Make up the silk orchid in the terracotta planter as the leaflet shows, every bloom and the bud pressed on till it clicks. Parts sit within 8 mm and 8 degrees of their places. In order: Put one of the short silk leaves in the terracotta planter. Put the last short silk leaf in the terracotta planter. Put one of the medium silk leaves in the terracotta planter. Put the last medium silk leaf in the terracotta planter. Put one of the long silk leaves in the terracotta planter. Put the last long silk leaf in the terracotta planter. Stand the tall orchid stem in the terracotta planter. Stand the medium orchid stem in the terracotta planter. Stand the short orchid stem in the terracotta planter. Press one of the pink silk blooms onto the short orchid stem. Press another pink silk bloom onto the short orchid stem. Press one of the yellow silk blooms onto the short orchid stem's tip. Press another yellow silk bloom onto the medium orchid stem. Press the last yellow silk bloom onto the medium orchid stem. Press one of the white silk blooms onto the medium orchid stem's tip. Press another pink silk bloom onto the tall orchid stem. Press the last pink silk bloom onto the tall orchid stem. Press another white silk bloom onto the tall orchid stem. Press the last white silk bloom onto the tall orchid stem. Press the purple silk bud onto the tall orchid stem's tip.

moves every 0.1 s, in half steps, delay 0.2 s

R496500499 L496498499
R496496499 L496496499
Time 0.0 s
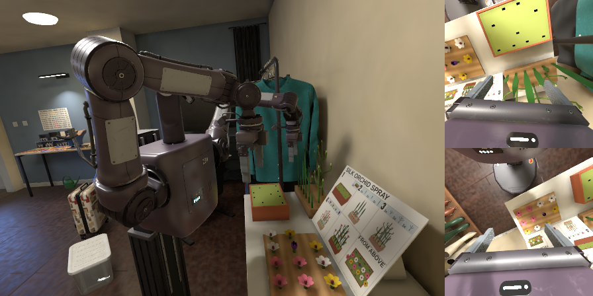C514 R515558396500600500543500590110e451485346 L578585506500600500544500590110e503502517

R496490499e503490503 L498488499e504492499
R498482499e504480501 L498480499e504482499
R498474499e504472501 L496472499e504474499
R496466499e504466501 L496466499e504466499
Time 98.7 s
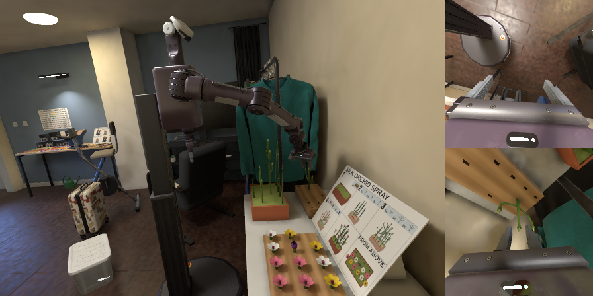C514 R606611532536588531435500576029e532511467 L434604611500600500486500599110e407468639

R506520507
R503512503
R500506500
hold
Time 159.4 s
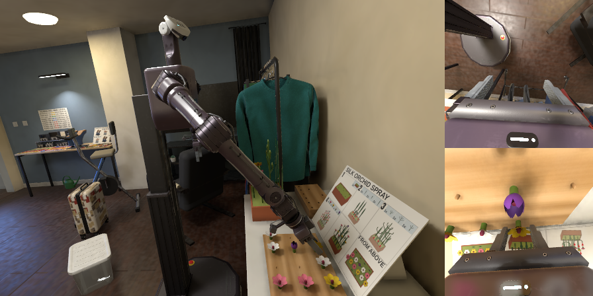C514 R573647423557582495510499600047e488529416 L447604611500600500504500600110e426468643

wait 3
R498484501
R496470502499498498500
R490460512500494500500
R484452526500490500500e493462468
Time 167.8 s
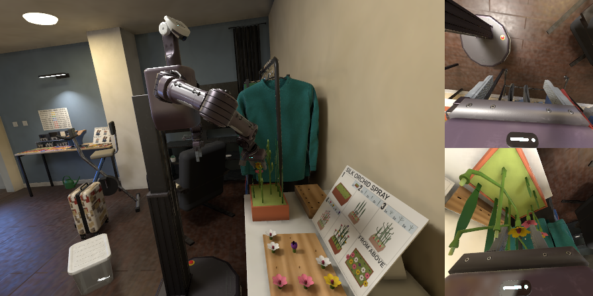C514 R537595510532582548418500557047e494509409 L447604611500600500504500600110e425468643

R499502498500500500508
hold
hold
R497498499499500498500
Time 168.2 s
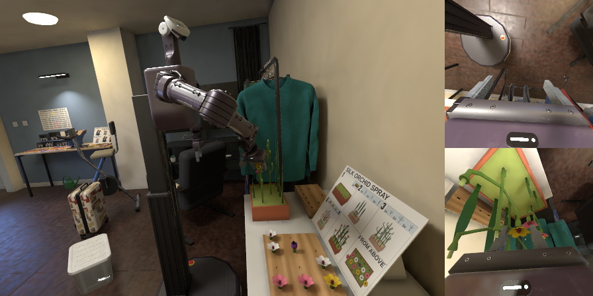C514 R537596510532582548418500557057e494510409 L447604611500600500504500600110e425468643

hold
hold
hold
hold
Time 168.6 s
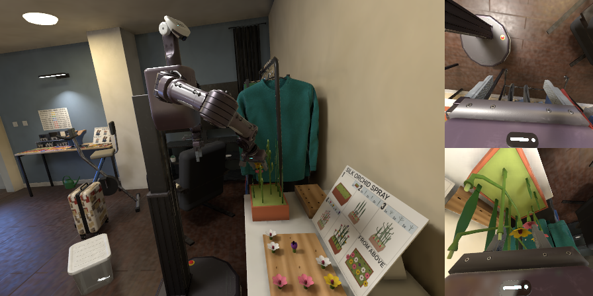C514 R537596510533582547418500557055e494510409 L447604611500600500504500600110e425468643

hold
R492484488
R484466477
R481452460500502500500
R483448446500506500500e458460458
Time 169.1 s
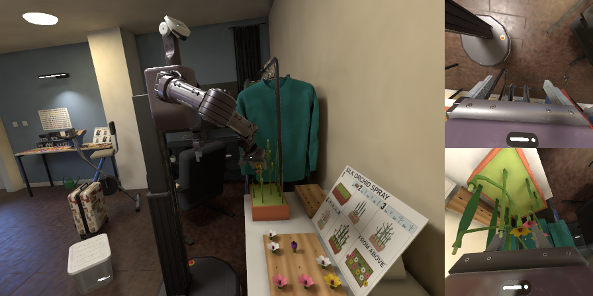C514 R536592507533582547418500557055e492508406 L448604611500600500504500600110e425468643

R491462427500512500500e443464456
R501480411502518499503e430468456
R513502403502522499500e429480463
R521518401500524500500e440486473
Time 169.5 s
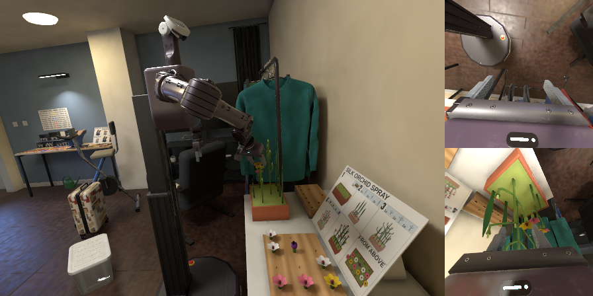C514 R534584492537582544423500564055e479500396 L447604611500600500504500600110e425468643

R526532403500524500500
R530538406500526500500
R529542408500526500500
R530544410500526500500
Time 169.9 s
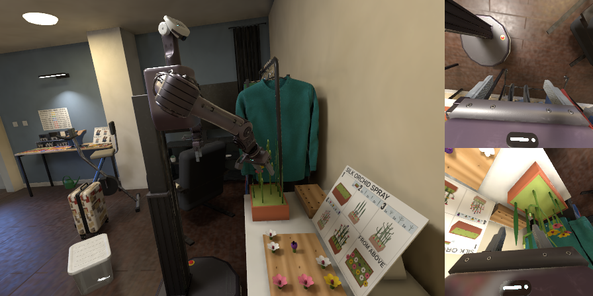C514 R541591468546582535439500579058e468498392 L447604611500600500504500600110e425468643

R529546408500526500500
R527546409500526500500
R525548410499526498500
R523548409499526498500
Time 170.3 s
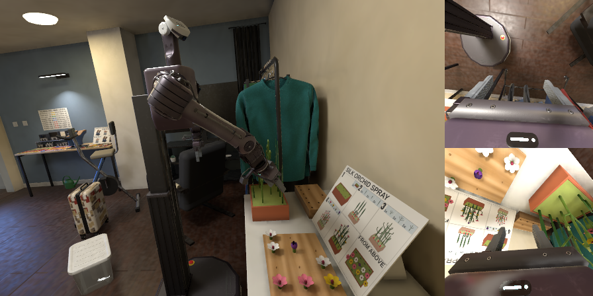C514 R547601450551582527453500588058e465499391 L447604611500600500504500600110e425468643

R519548411500524500500
R518548409500522500500e516508506
R518548409500524500500e517514507
R520546408500524500500e518520509
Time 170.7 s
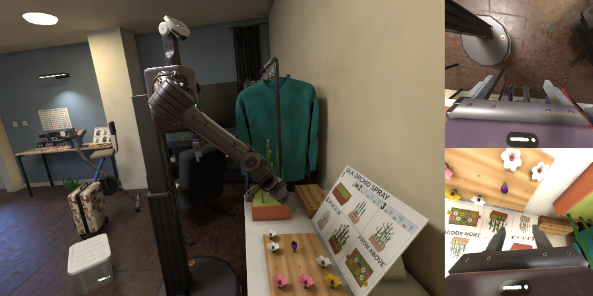C514 R552612430555582517470500596058e466502392 L447604611500600500504500600110e425468643

R516550410500524500500
R518548409499524498500
R518548409498522501500
R519548411498522501500
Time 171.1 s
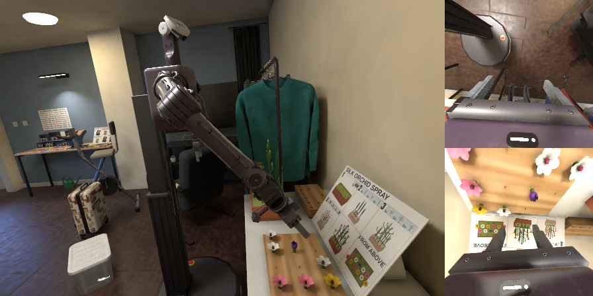C514 R557625406557582506491500600058e470507394 L447604611500600500504500600110e425468643

R518546418500522500500
R515542426500520500500
R511534441499516498500
R509526460497510499500
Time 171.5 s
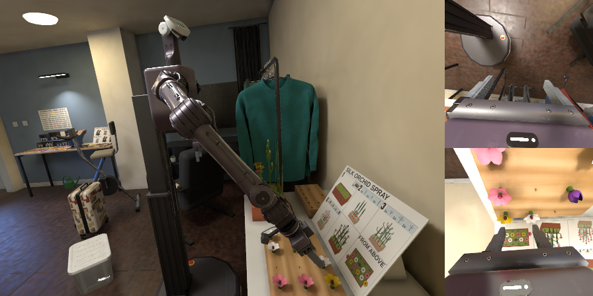C514 R561635389557582497506499600058e476516400 L448604611500600500504500600110e425468643

R509520478498506501500
R510514493
R504508500
hold
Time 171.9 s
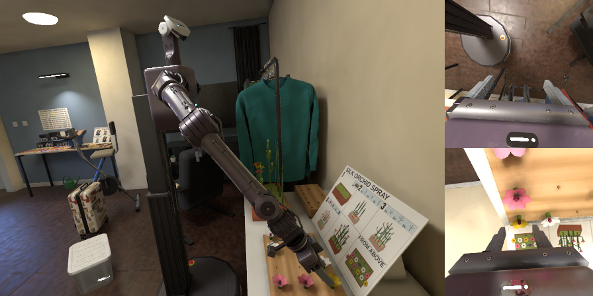C514 R564639384557582495510500600058e480523405 L447604611500600500504500600110e425468643

hold
hold
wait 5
R499498503
hold
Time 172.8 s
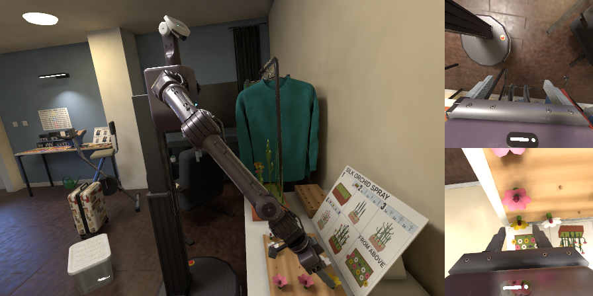C514 R564640384557582494510500600058e480523406 L447604611500600500504500600110e425468643

R497496504
hold
R498498501
hold
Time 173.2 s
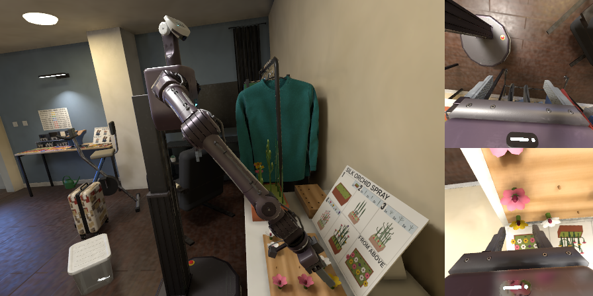C514 R564640385557582494510500600058e480523405 L447604611500600500504500600110e425468643

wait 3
R506508499
R513518498
R515524499
R515526499
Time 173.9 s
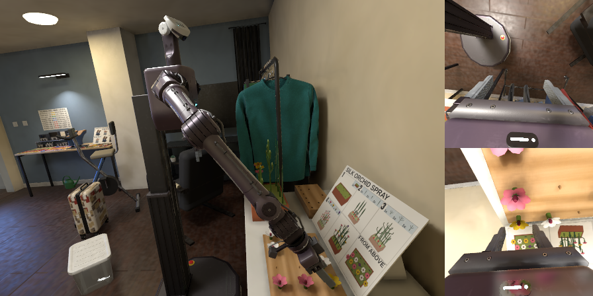C514 R565641385557582495510500600058e482526408 L447604611500600500504500600110e425468643

R513520500
R508512498
R502504499
hold
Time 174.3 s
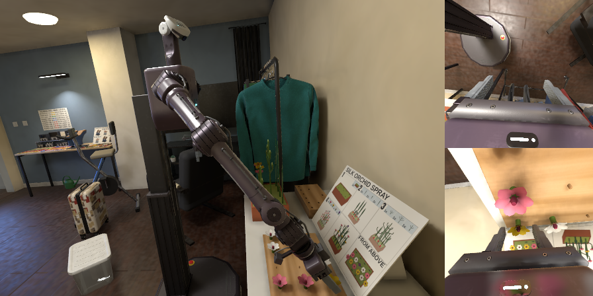C514 R569646384557582495510500600058e486534418 L448604611500600500504500600110e425468643

hold
R497498499500500500460
R500498500500500500460
R498498501500500500460
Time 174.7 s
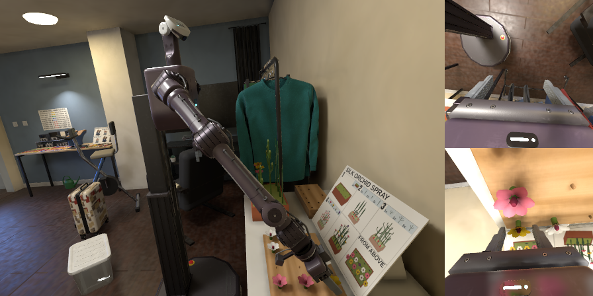C514 R569647384557582494510500600058e486534418 L447604611500600500504500600110e425468643

hold
R498496501500500500460
R498498501500500500490
R498498501500500500490
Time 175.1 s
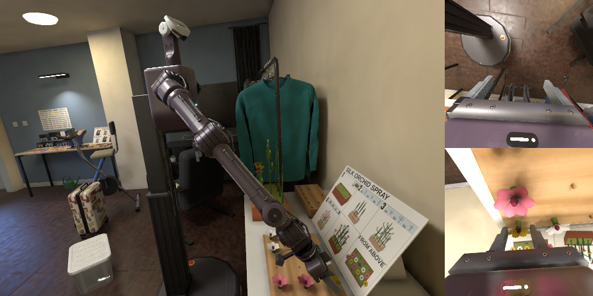C514 R569647384557582494510500600047e486534418 L447604611500600500504500600110e425468643

R498498501500500500490
hold
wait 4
R499478503
R496456506499498498500e489442441
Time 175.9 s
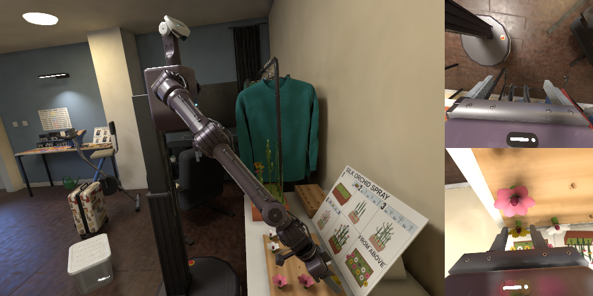C514 R569647384557582494510500600047e486534418 L447604611500600500504500600110e425468643

R488440521502492499500
R482434540502488499500
R480428559500482500500
R476426574500478500500
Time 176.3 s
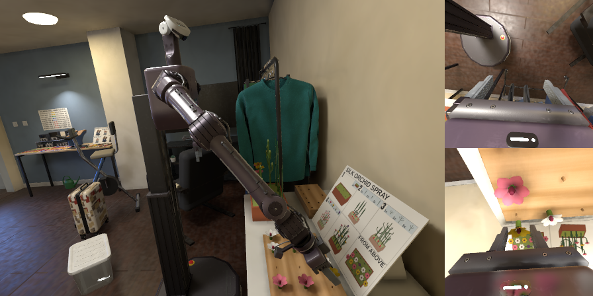C514 R568637388558582496506500600047e481519404 L448604611500600500504500600110e426468643

R473428582500476500500
R471432583501474502500
R472434585503472501500
R472436585502472499500
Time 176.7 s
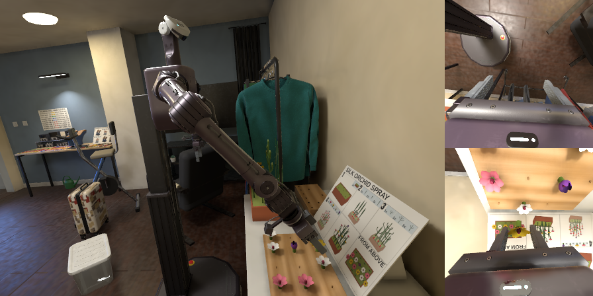C514 R562621404557582505490501600047e472506395 L447604611500600500504500600110e426468643

R470438586500474500500
R471438587500474500500
R471438587500472500500
R470438586500472500500
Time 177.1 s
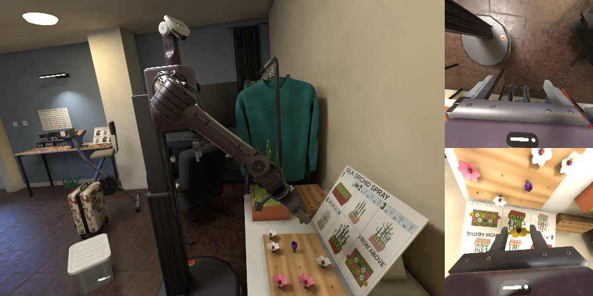C514 R556607422555582517471500596047e464499391 L447604611500600500504500600110e426468643

R469438586500474500500
R469440586500474500500
R468446589501472502500e501486497
R468450591503472501500e509488500
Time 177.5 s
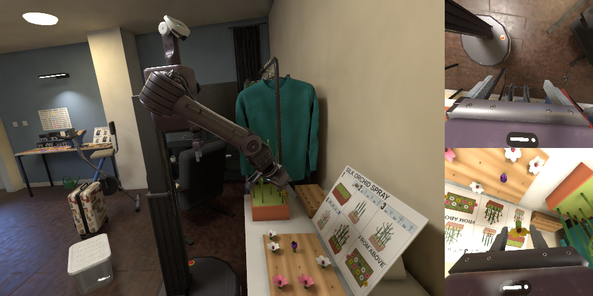C514 R549594442551582527452501588047e459495390 L447604611500600500504500600110e426468643

R468456595502470499500
R464466600500468500500
R463484598500468500500
R466502594500468500500
